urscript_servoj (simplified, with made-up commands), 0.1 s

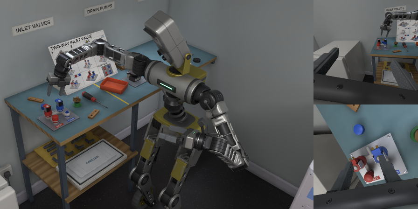R joints 98 89 -92 103 -103 87 121, 401 -513 133, 21 -21 -95, -93 27 -26, 54. L joints 17 48 19 115 -55 75 -59, 389 229 304, 28 -96 -7, -91 -25 -34, 110. Torso joints 424. Base. Camera 1265 823 1154, -66 -50 -57, -65 76 8
right: servoj([1.7085, 1.5521, -1.5978, 1.7994, -1.8040, 1.5242, 2.1115])
right: rq_move(129)
left: servoj([0.2918, 0.8349, 0.3278, 2.0106, -0.9618, 1.3112, -1.0314])
left: rq_move(0)
set_torso([0.424])
set_base([0.000, 0.000, 0.0000])

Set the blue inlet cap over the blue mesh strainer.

right: servoj([1.7194, 1.6794, -1.5612, 1.8909, -1.8884, 1.5009, 1.8461])
left: servoj([0.2925, 0.8350, 0.3267, 2.0094, -0.9626, 1.3112, -1.0316])
